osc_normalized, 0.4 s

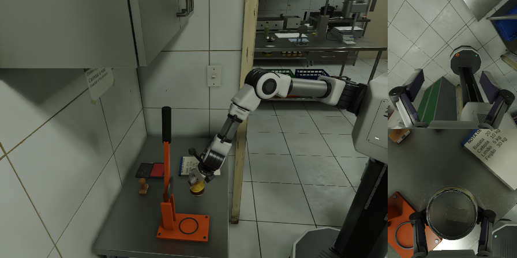R 604 -533 907, 2 -50 -86, -100 -6 1, 65. L 564 247 1326, 0 0 -100, 0 -100 0, 96. Camera 1092 107 1664, -52 -68 -52, -78 62 -4

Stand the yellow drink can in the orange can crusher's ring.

[0.414, 0.331, -0.008, 0.000, 0.007, 0.327, -0.33, 0.003, 0.002, -0.001, 0.000, 0.000, 0.000, -1.00]
